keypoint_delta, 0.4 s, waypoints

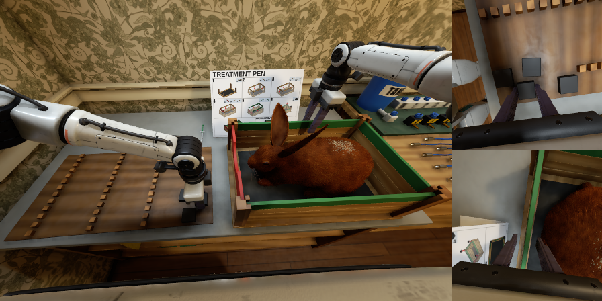R 342 409 480, 0 100 0, 5 0 -100, 50. L -87 521 215, -1 100 0, -8 0 100, 43. Base. Head -3 50. Camera 1343, 0 77 64, 100 0 0

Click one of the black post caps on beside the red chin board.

R499381500501500505502501496 L507352497501500490499499509 B500500500 E500499
